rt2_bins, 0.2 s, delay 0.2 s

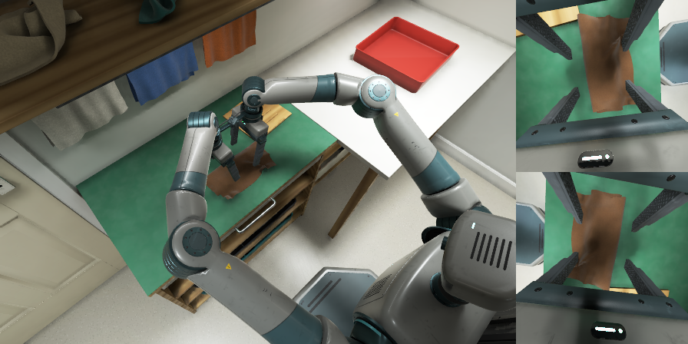R 721 -5 61, 1 18 -98, 100 0 1, 112. L 722 86 59, 0 -18 -98, -100 0 0, 112. Base. Camera 245 365 903, 39 -35 -85, -67 -74 0

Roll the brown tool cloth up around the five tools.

0 128 128 119 128 128 128 31 128 129 119 128 128 128 32 128 128 128
